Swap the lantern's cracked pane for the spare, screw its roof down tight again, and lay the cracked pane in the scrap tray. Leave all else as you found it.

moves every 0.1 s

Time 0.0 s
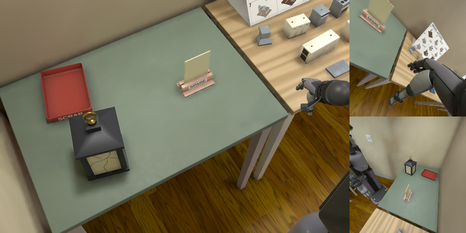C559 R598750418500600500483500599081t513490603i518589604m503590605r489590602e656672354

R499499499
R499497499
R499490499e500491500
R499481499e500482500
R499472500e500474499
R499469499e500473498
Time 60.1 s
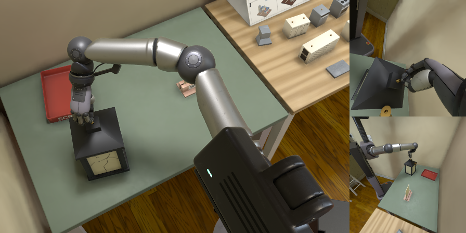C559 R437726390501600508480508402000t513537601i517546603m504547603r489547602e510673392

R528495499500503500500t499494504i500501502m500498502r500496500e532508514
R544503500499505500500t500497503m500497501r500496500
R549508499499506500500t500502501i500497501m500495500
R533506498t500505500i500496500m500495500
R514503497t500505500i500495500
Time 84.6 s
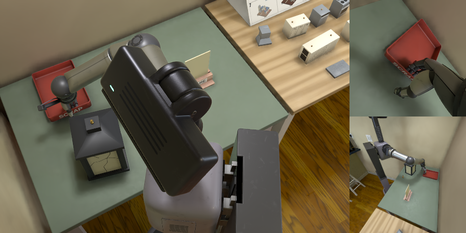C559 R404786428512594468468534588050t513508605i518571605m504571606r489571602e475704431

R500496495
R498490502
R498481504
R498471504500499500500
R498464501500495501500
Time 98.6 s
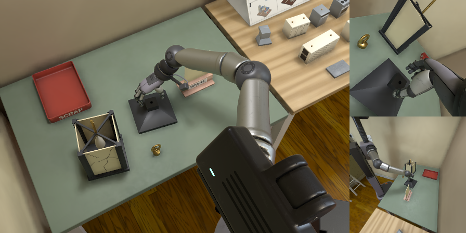C559 R476772433501600499405501468066t512500605i519580606m504577606r490554596e547696400

Rt500486498i502512498m502515499r502471459
hold
hold
Rr500501493
Rr500501496
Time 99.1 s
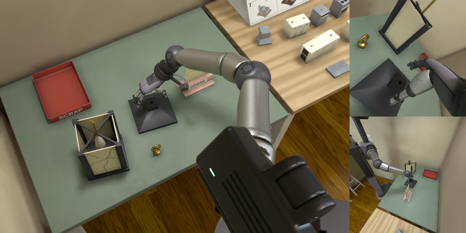C559 R476772433501600499405501468081t512489603i520589604m506589605r491534557e547696400

R498496494500503500500t500508501i500489501m500491500
R495489485500507499500t500512501i500486501m500487500
R491480473500513499500t500513501i500487500m500487500
R487471462501519500500t500512500i500489500m500488500
R483464452501524501500t500512500i500488500m500488500
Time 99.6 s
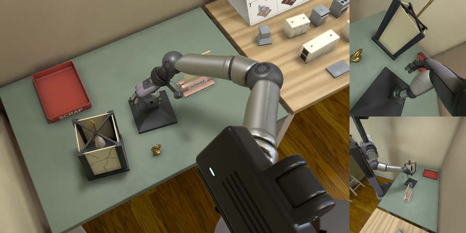C559 R472765424502600500401502485053t513506605i520571605m505572605r492534556e554696398

R480458446501527501500t500512500i500488500m500488500
R478456443500529501500t500511500i500488500m500488500e515489496
R478455442500530501500t500510500i500489500m500488500
R477458442500531500500t500510500i500494500m500495500
R477461444500532500500t500503500i500496500m500495500
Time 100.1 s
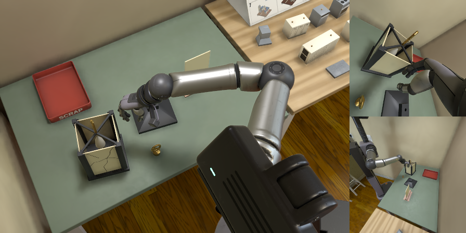C559 R463746399502600500404502528022t512521605i520555605m505557605r492534556e560693396

R475468450500534501500t500504500
R473476456500536501500t500503499i500497499
R470487463501538501500t501512497i499494498m500495498r500500498
R468497469501541501500t500503500i500499500m500499500r500500499e424503504
R467505475501541501500t501507498i499497499m500496498r500500499
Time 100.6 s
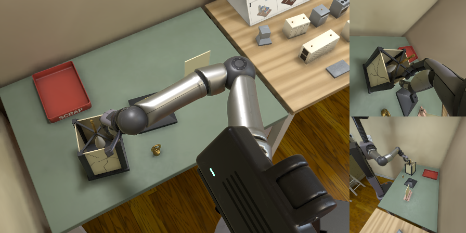C559 R450739382500600500434500575010t513529604i520551605m505552604r492534554e536693400

R468510479500540500500t500496501i500504501m500502501r500500501
R474510484500534500500
R481508488500525500500
R489505492501516500500
R494503495500509500500
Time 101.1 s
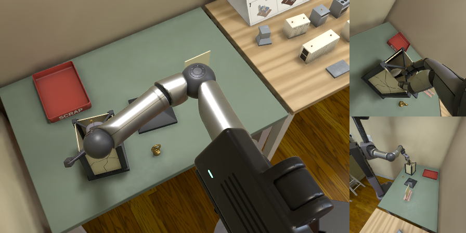C559 R441743376501600500471500596016t513526604i520554605m505553605r491534555e511694396

hold
R499500499500502500500
hold
hold
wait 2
R501509499500500501500
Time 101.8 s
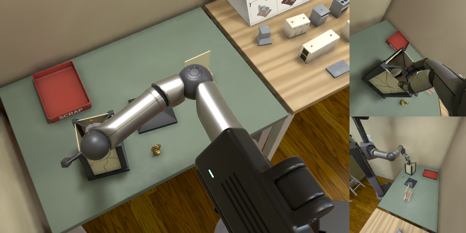C559 R440743376501600500473500596016t513525604i520554605m505553605r491534555e509694395

R501519499e502513500
R500526499e500517499
R500525500e500514499
R500517499
hold
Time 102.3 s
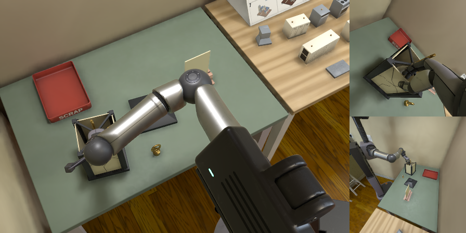C559 R440752376500600500473500596016t513525604i520554605m505553605r491534555e509699395

hold
hold
Rt500503500i500496500m500496500
Rt500504500i500495500m500495500
Rt500504500i500495500m500495500
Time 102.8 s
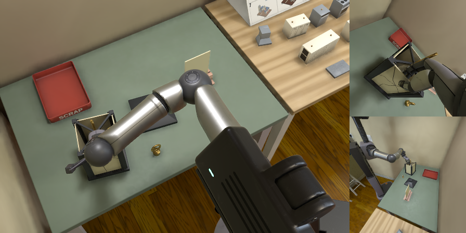C559 R440753376500600500473500596009t513528604i520550605m505550605r491534555e509699395

Rt500504500i500495500m500495500
Rt500503500i500495500m500495500
Rt500503500i500494500m500495500
Rt499504501i500495500m500499500
Rt499504500i500499499
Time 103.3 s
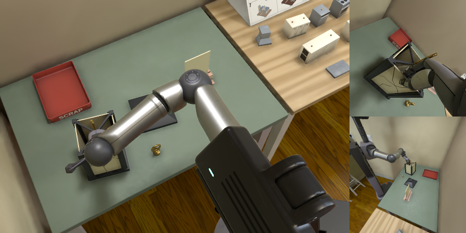C559 R440753376500600500473500596001t513532605i520545606m506545606r491534555e509699395

Rt501514494i498491496m499492495r500500499
Rt504528484i496484492m498484491r500500497
R500498499t506537474i494479488m498479487
R501490498m498482488r500500498
R501481498t507537475i495479488m498481488r500500498
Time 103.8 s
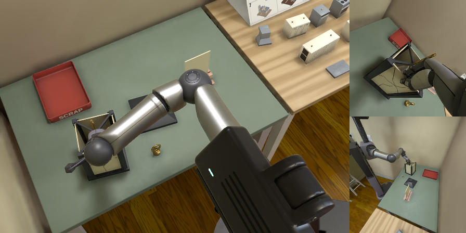C559 R440751376500600500473500596000t512534604i520543605m505543605r492534552e509699395

R501470498r500500498
R500462498r500500498
R500454498
R501450498r500501498
R501448498
